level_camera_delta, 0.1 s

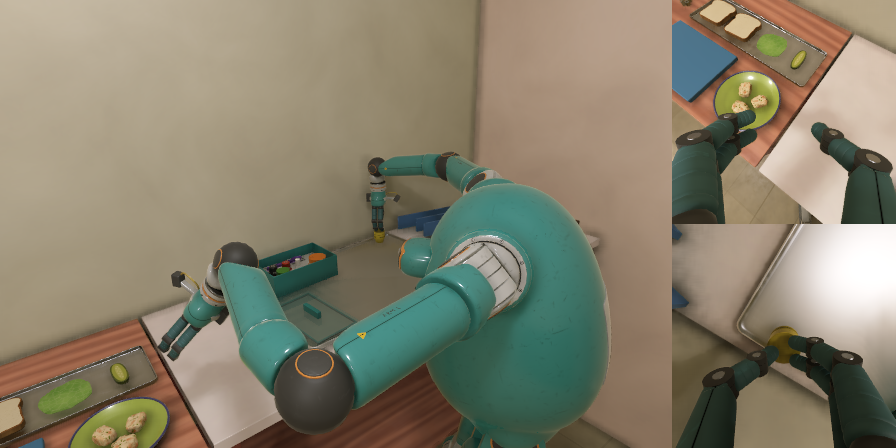R 130 621 1601, 1 100 0, -27 0 -96, 10, tips 0 -14 145, 12 13 146, -12 13 146. L -326 493 730, -59 77 24, 37 -1 93, 60, tips 0 39 146, 12 -39 147, -12 -38 147. Base. Camera 689, -2 35 94, 100 6 0

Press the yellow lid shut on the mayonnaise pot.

R500509500500500500503t500499501i500501500m500501500 L500500500500500500501t500500500i500500500m500500500 B500500500
